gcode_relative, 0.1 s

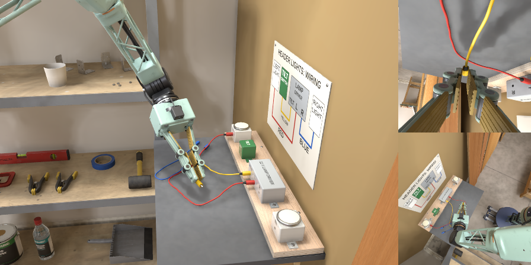R 797 311 81, 29 -75 -59, 93 36 0, 10. Camera 694 -598 689, 11 88 -46, 99 -12 0

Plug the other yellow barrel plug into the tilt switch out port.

G91 G1 X5.3 Y10.5 Z5.6 A0.0 B0.1 C3.8 S0.0
